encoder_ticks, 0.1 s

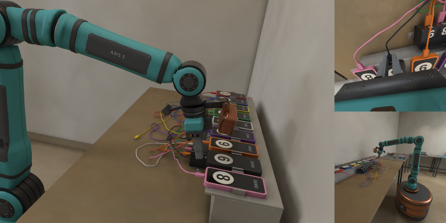R joints 12 -3 106 0 62 2, 662 -134 118, 24 -6 -97, 25 97 0, 11. Camera 494 -807 513, 8 92 -37, 99 -5 10
2190,2014,3254,2044,2759,2073,11

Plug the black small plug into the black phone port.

2189,2023,3246,2041,2763,2075,0
